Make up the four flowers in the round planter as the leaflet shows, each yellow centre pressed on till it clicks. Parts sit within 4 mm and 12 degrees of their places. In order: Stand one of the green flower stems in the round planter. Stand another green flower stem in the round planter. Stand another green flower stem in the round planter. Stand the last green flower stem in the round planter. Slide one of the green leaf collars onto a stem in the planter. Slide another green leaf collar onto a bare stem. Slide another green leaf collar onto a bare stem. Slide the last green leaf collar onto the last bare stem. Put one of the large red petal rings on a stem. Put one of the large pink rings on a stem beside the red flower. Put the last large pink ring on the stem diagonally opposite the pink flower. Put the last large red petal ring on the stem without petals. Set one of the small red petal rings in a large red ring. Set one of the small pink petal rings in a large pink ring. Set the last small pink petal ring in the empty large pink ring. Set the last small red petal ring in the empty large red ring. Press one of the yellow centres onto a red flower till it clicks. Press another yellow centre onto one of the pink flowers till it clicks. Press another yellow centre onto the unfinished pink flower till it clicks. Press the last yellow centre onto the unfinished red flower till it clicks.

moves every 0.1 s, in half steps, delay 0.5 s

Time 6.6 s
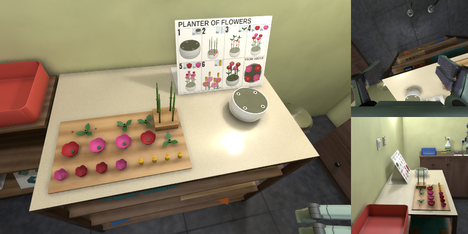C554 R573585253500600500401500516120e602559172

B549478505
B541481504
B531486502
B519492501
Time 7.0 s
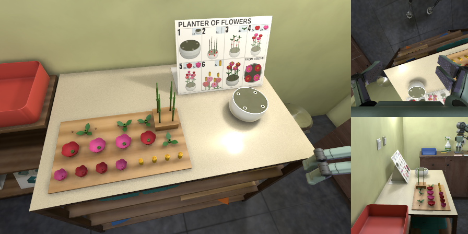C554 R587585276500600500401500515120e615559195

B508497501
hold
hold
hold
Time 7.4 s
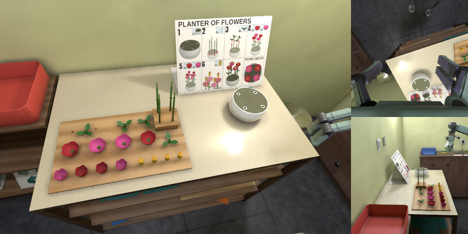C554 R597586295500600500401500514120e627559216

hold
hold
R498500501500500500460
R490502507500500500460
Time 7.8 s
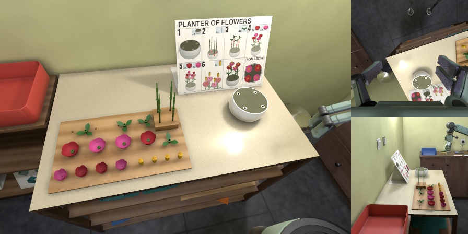C554 R598585298500600500401500514120e630559221

R476506515500500500460
R453510530500500500460
R432512543500500500460
R417516552500500500460e499482583
R409516558500500500460e498488601
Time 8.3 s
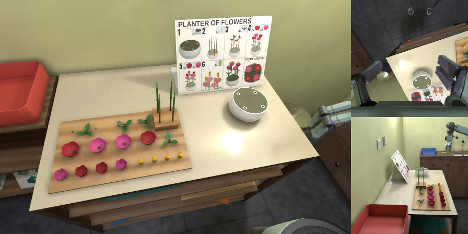C554 R598585298500600500401500514118e630559221

R407514562501500502460e486480602
R404512562501500502460e475472601
R404512562501500502460e475490611
R402510563501500502467e469500620
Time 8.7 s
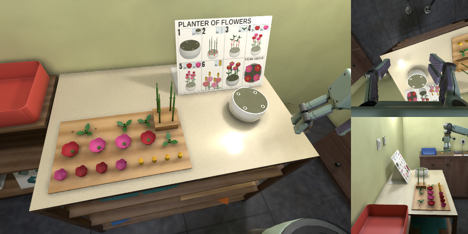C554 R587587305500600500401500514086e630556229

R405510563e463512622
R402506563e453506615
R402504563e445510611
R404504562e437514607
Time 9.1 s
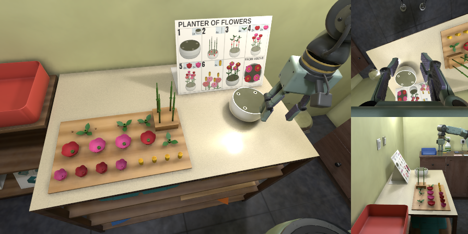C554 R567590318501600499401501514050e627551250

R404506562
R404504562
R403504564
R403506564
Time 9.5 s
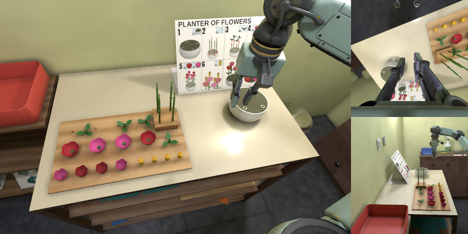C554 R546592331500600499401500514021e618551276

R409512565
R417514562
R433520554
R455524541
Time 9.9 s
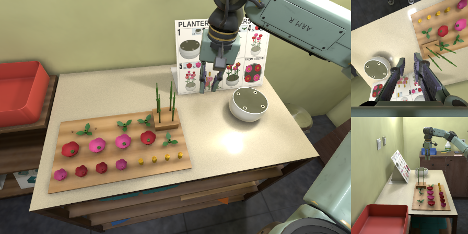C554 R526593343500600499401500514021e603552296

R479526528
R495524516
R502514509
hold
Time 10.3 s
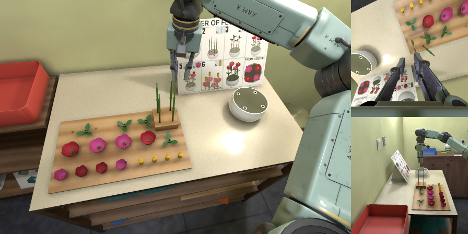C554 R507595356500600499401501514021e584552309

hold
hold
R500510500
R500522500500498500500
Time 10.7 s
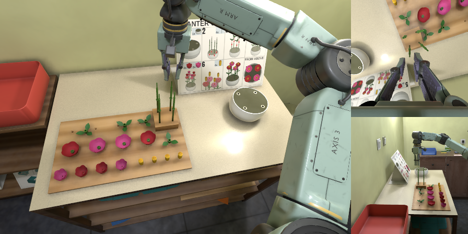C554 R503600361500600499401500514021e578555314

R500542500
R500556500
R500560500
R500556500
R500542500
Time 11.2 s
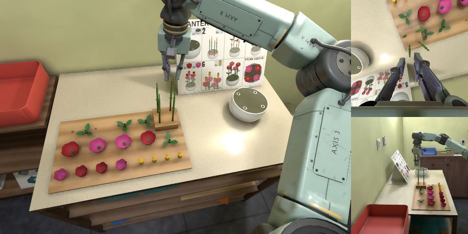C554 R503602361500600500401500514021e578556314

R500526500
R500512500
hold
R500500500
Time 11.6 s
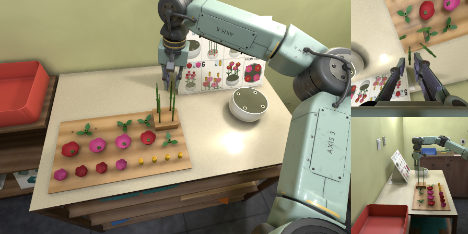C554 R503613361500600500401500513021e580561315

hold
hold
hold
R500500500502500499479
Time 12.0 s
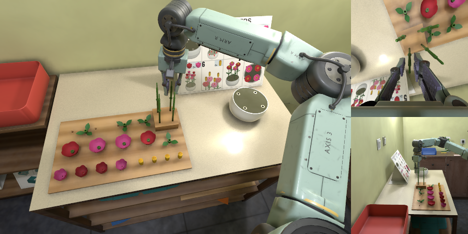C554 R503618361500600500401500513021e581564316

hold
R500500500500500500500
hold
hold
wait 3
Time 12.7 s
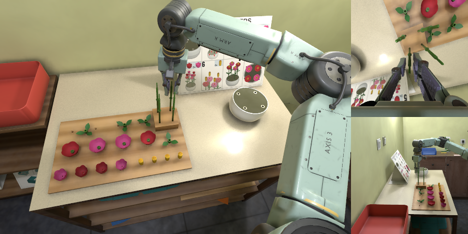C554 R503618361500600500401500513014e581563316

R500494500
R500482500e496484495
R500464500
R500450500
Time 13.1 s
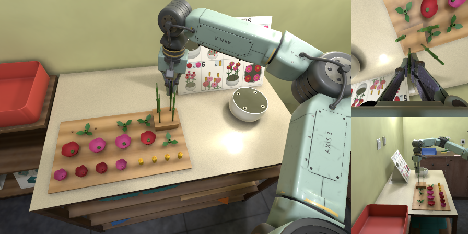C554 R503618361500600500401500513005e581563316

R506450501
R512462503
R533472508
R561476515
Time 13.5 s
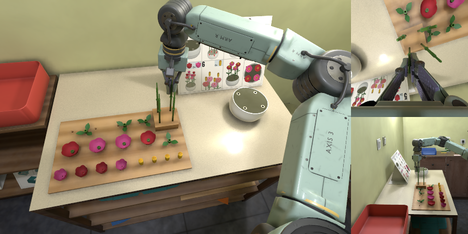C554 R503616361500600500401500513005e581562316

R586476521
R599478523
R607478527
R607480527
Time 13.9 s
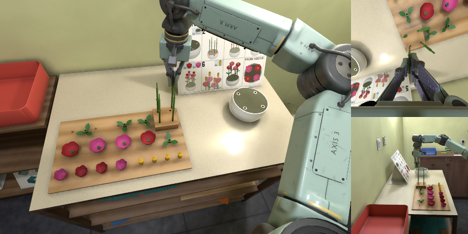C554 R505606362500600500401500513005e580558314

R609480526
R609484526
R609488526
R607492527
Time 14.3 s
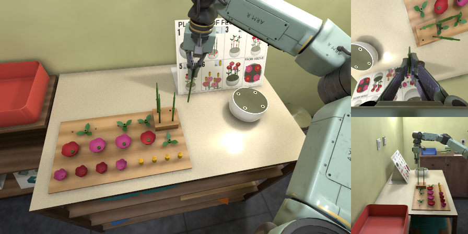C554 R523601366500600500401500513005e589557309

R610494528
R610498528
R610504528
R607508527
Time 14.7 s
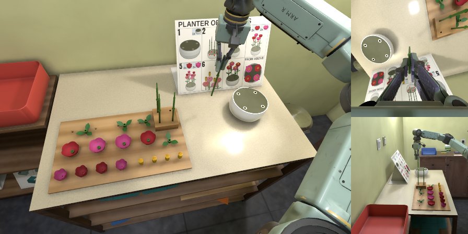C554 R546598372500600500401500513005e599558303

R599512523
R582512519
R562512516
R540508510
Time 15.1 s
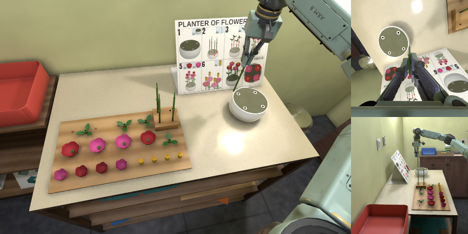C554 R569597378499600500401499513005e605560299

R519504506
hold
R501500502
hold
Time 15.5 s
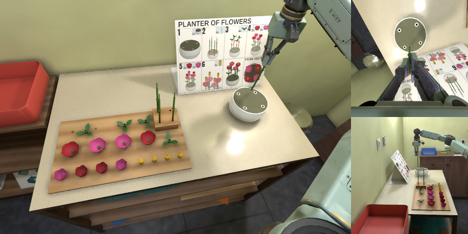C554 R589599383500600500401500513005e607563298

hold
hold
hold
hold
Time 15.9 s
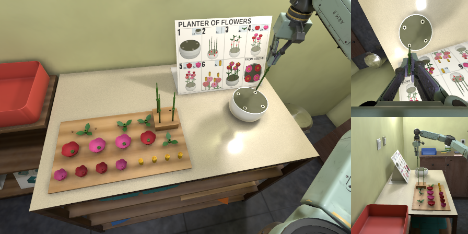C554 R592600384500600500401500513005e608563298

R498504497
R497510492499500498500
R498512494
R499514498
R500514500
R500514500
R500508500
hold
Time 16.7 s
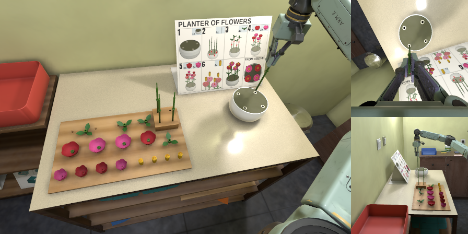C554 R592601383501600500401501513005e608564298

hold
R500514500
R502528499
R502538499e511512494
